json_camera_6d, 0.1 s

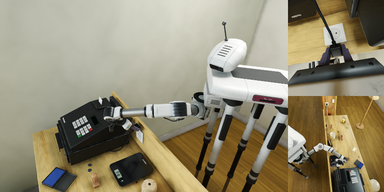R -52 195 1158, 60 44 67, -52 -43 74, 35. Camera 925, 4 -87 -49
{"arm": {"position": [-0.052, 0.195, 1.158], "rotation": [-0.614, 0.789, 0.028, -0.518, -0.429, 0.740], "gripper": 0.035}}

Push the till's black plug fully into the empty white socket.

{"arm": {"position": [-0.045, 0.197, 1.163], "rotation": [-0.613, 0.790, 0.032, -0.518, -0.432, 0.738], "gripper": 0.033}}
